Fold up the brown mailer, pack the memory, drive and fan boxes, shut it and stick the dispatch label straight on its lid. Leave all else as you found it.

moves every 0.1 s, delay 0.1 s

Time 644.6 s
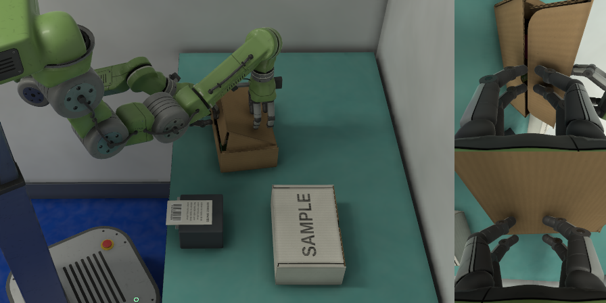C547 R522811565502600500487500599043t519469646i518528646m482530647r482470647e460772524 L487818573571570509569428509011t519514644i518487644m482487644r482514644e370795581

R495508499501500495500t500500501i500501501 L495509499t500510504
R495510499500499494500i500502500 L495505499500500502500t500509503r500505502
R495513499500500494500t500501500 L492502499500500502500r500504501
R495512499501500493500i500502500 L488498498499500504500t500507502r500503501
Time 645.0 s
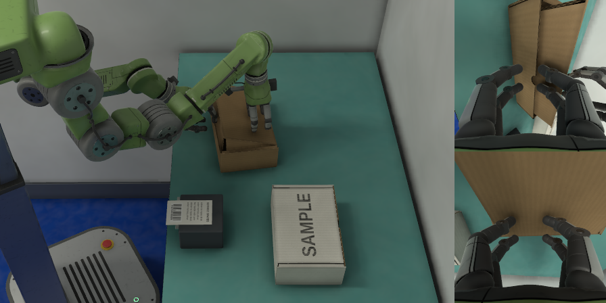C547 R521813565510599501487500599043t519469647i518528646m482530647r482470647e455777522 L484821573568573509572431510026t519522647i518479647m482480646r482521647e369795582

R496511499501500493500i500503501 L481494497499501508500r500501500
R497509499501500494500 L475490496499501511500t500498500r500499500
R498508499501500495500i500503501 L473483496498500513500t500496499
R498508500500500496500 L474478497498500514500t500496499
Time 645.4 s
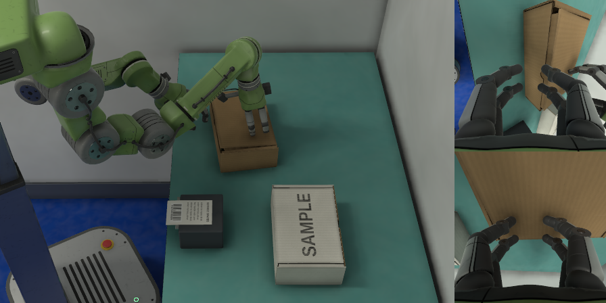C547 R520816564518598503487500599043t519470647i518529646m482530647r482470647e451782520 L475817572557582507581442511028t519524648i518479647m482479646r482522647e368792582

R499507500500500497500i500503501 L480475498499500513500
R499507500 L486477498499500512500t500499499
Ri500504501 L493485498499500508500
hold
